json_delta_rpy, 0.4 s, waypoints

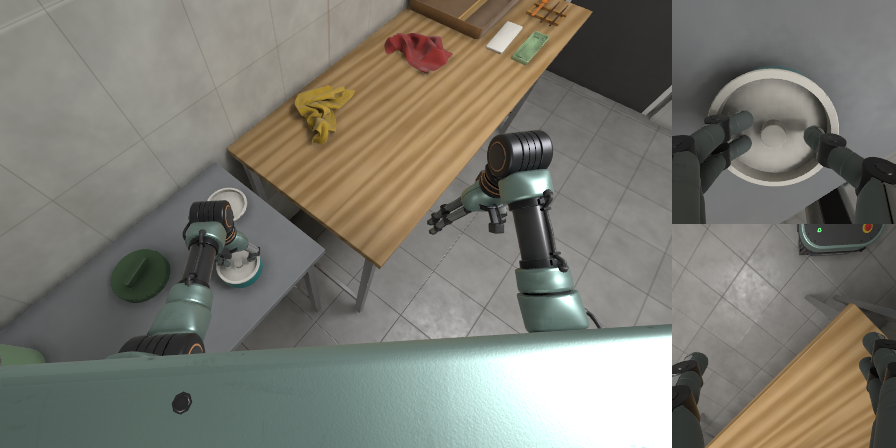R 437 -311 1013, 0 0 -100, 0 100 0, 126, tips 0 -75 146, 12 74 147, -12 74 147. L 463 236 819, 0 0 -100, 0 -100 0, 43, tips 0 26 145, 12 -34 147, -12 -36 147. Base. Camera 117 -4 1658, 46 -3 -89, -6 -100 0

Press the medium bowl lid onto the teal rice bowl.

{"right": {"position": {"x": 0.0, "y": -0.1, "z": -0.4}, "rotation": {"roll": 0.0, "pitch": -0.1, "yaw": 0.0}}, "left": {"position": {"x": -0.3, "y": 2.5, "z": 22.8}, "rotation": {"roll": -0.1, "pitch": 0.0, "yaw": 0.0}, "grip": 0.26, "thumb": {"thumb_x": 0.0, "thumb_y": 0.0, "thumb_z": -0.3}, "index": {"index_x": 0.0, "index_y": 8.5, "index_z": -0.1}, "middle": {"middle_x": 0.0, "middle_y": 11.4, "middle_z": -0.1}}, "base": {"forward": -0.1, "left": 0.0, "turn_left": 0.0}}
